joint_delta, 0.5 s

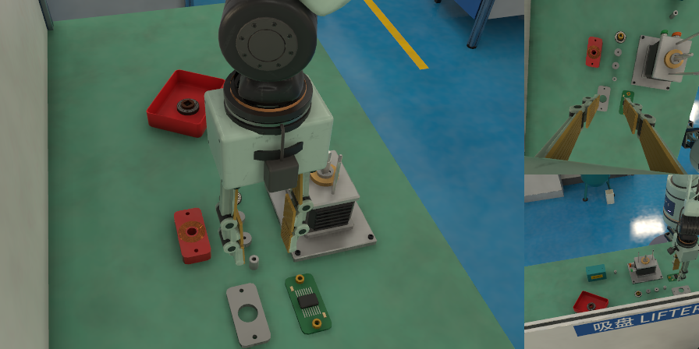R joints -54 40 109 -1 33 -112, 458 587 151, 0 -2 -100, -22 -97 2, 61. Torso joints 166. Base. Camera 102 818 732, 58 -36 -73, -50 -87 3

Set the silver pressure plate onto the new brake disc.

R478572491516431524500 B500500500
